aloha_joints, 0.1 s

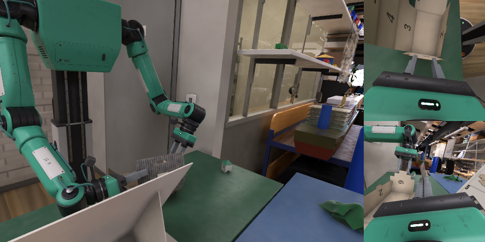R joints 17 1 -12 53 -71 76 46, 574 3 156, 16 98 15, 92 -20 35, 1. L joints 11 21 -16 93 49 -94 -84, 502 204 127, -9 -42 -90, -98 22 -1, 39. Torso joints 893. Base. Camera 1081 -341 488, -69 69 -24, 69 72 7
[0.192, 0.367, -0.285, 1.617, 0.852, -1.648, -1.462, 0.35, 0.289, 0.018, -0.201, 0.932, -1.231, 1.325, 0.796, 0.01, 0.893, 0.000, 0.000, 0.000]

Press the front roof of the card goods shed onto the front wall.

[0.192, 0.367, -0.287, 1.617, 0.849, -1.647, -1.463, 0.28, 0.284, 0.019, -0.203, 0.943, -1.234, 1.323, 0.792, 0.00, 0.893, 0.000, 0.000, 0.000]
